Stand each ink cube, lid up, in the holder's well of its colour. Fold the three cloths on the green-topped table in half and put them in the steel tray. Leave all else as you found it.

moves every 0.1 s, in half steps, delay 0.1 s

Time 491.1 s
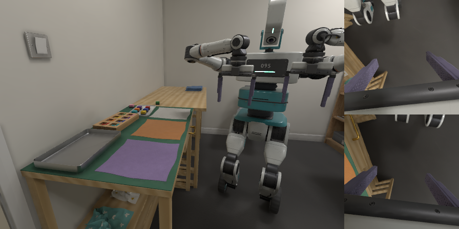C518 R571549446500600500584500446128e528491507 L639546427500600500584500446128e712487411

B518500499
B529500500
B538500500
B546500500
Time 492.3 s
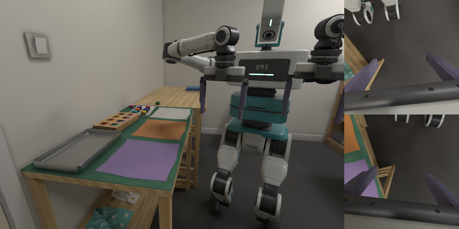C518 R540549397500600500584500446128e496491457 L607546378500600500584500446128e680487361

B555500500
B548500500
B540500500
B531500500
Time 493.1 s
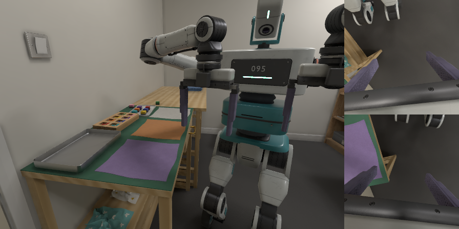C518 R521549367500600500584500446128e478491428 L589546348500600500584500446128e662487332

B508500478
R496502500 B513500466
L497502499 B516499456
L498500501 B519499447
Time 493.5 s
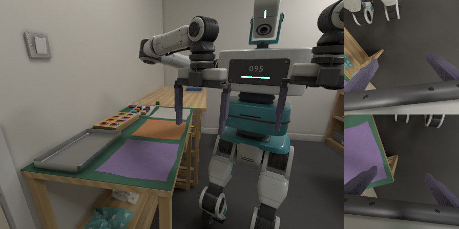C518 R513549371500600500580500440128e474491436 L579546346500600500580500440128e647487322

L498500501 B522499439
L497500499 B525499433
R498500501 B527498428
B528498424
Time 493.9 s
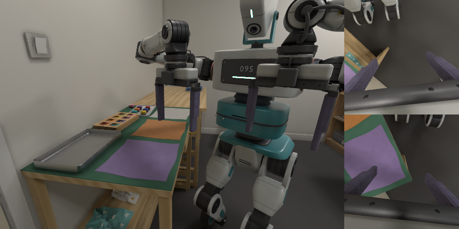C518 R494549381500600500567500426128e467491453 L554546344500600500567500426128e615487307

B528498422
B528498422
B527498424
B526498427
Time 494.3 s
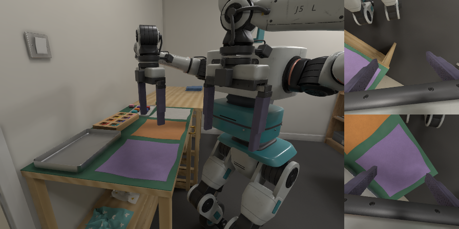C518 R476549395500600500550500414128e465491469 L527546347500600500550500414128e584487299

B524498431
B522499437
B520499445
B517499454
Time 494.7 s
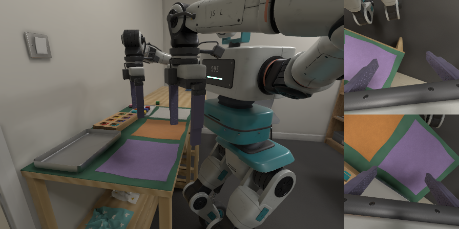C518 R460549416500600500529500404128e467491492 L499546357500600500529500404128e540487297

B513499464
R502500499 B509500474
L504500498 B505500485
R500500496
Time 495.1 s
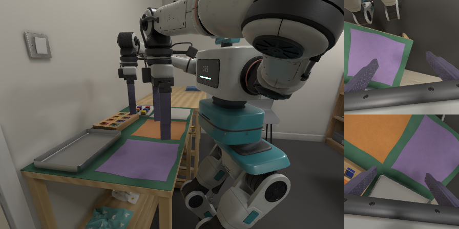C518 R455549425500600500520500402128e469491499 L488546363500600500520500402128e526487299

hold
hold
hold
hold
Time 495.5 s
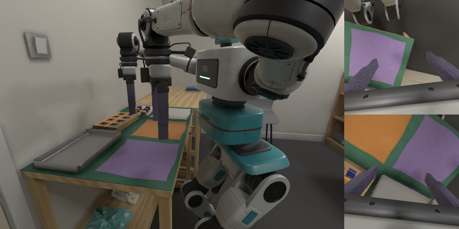C518 R455549426500600500519500402128e469491499 L488546363500600500519500402128e525487299

R499502507500504500500
R496502515500508500494
R492504527500516500500
R488506538500522500488
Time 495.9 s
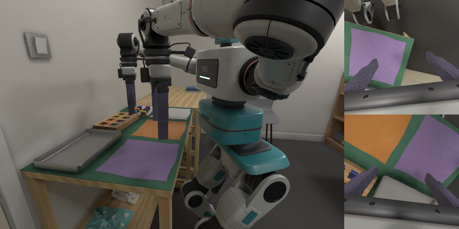C518 R454550429500600500513500401128e469492502 L488546363500600500519500402128e525487299

R484508548500528500500
R483510555500532500493
R482510560500534500500
R482510560500534500494
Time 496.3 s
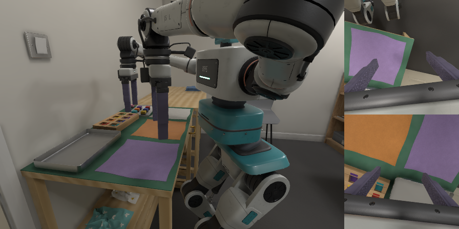C518 R450552440500600500489500401110e473494512 L488546363500600500519500402128e525487299

R482510560502534499500
R482510560502534499494
R480510561500534500500
R480510561500534500493e527502543
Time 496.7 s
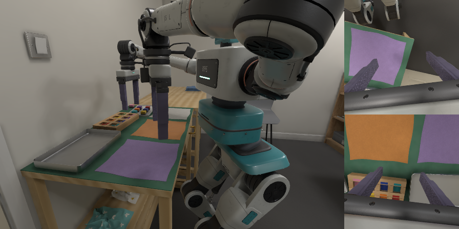C518 R447554452500600500467500406098e476495519 L488546363500600500519500402128e525487299

R482510560500536500500
R482508560500536500494
R480510561502534499500
R480510561502534499494
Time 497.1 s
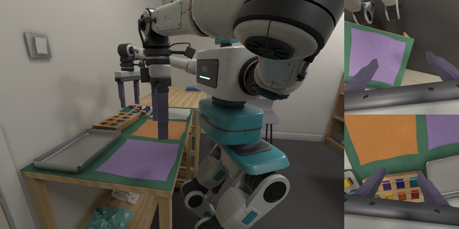C518 R443556467501600500441500419085e483498529 L488546364500600500519500402128e525487299

R482510560501534502500
R482510560501534502494
R484512559500534500500
R482512560500534500494
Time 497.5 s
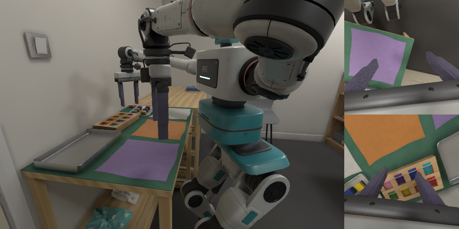C518 R439558478500600500424500435073e487499534 L488546363500600500519500402128e525487299

R484514559500534500500
R486514558502536499494
R487516560502536499500
R488518562500534500497
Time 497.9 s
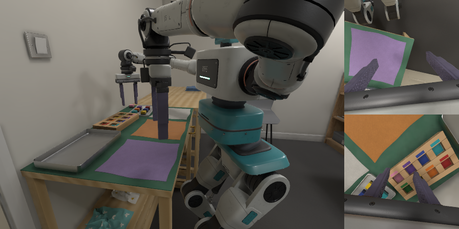C518 R436561493501600500408500461061e493503540 L488546363500600500519500402128e525487299

R489522566501534502500
R490526572501534502497e526504519
R490530574500534500500
R492530573500534500497
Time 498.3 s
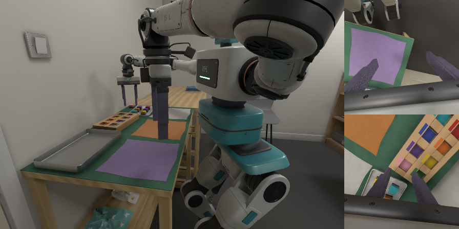C518 R433567508500600499401500486055e499504545 L488546363500600500519500402128e525487299

R497532573502534499500
R496532571501532502500
R496530563501530502500
R499526553500524500497
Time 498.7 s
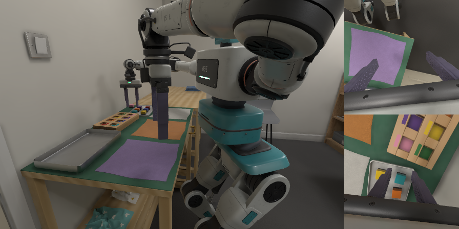C518 R433573522500600500400500508052e503507547 L488546363500600500519500402128e525487299

R497520538500518500500
R500512524502512499500
R500504511
hold
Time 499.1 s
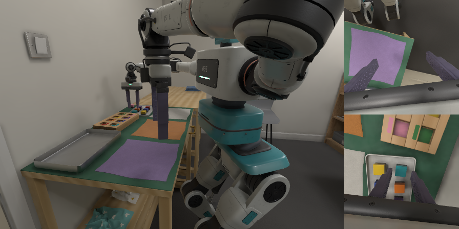C518 R433577529500600500402501520049e505508548 L488546363500600500519500402128e525487299

hold
R500500500
R500502500
R500516500
R501530502
R503536501499500503500
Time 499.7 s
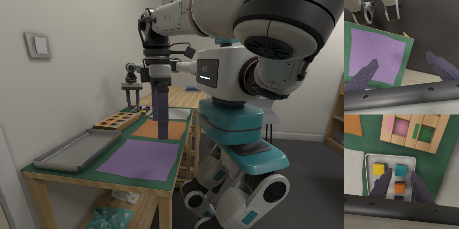C518 R433578529500600500402500520049e505508548 L488546363500600500519500402128e525487299

R502532499
R502520499
hold
hold
